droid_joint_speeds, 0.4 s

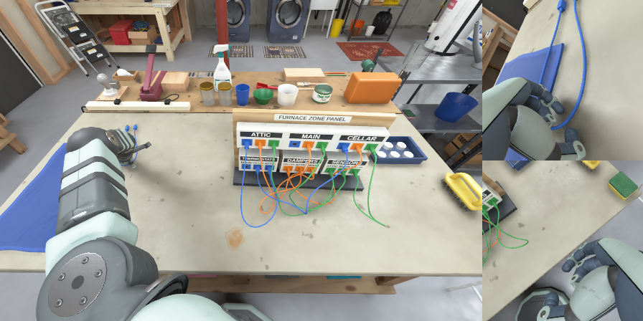R joints 164 47 12 90 47 -58 7, 461 -332 349, -19 80 -58, 58 -38 -72, 19, tips 14 17 91, 14 61 92, 5 36 62, -8 34 56. L joints 97 62 6 51 24 -5 8, 355 752 -2, -1 0 -100, -11 -99 0, 12, tips 14 -22 90, 14 -57 92, 5 -36 63, -9 -34 56. Torso joints 827. Base. Head 31 49. Camera 121 42 677, 56 34 -75, 52 -86 0

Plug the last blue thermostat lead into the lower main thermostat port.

[0.00, 0.00, 0.00, 0.00, 0.00, 0.00, 0.00, 0.76, 0.000, 0.000, 0.000, 0.000, 0.000, 0.000, 0.000, 0.000, 0.000, 0.000, 0.000, 0.000, 0.00, 0.00, 0.00, 0.00, 0.00, 0.00, 0.00, 0.94, 0.002, -0.015, 0.000, 0.002, 0.015, -0.001, 0.000, 0.000, 0.000, 0.000, 0.000, 0.000, 0.000, 0.000, 0.000, 0.000, 0.00, 0.00]
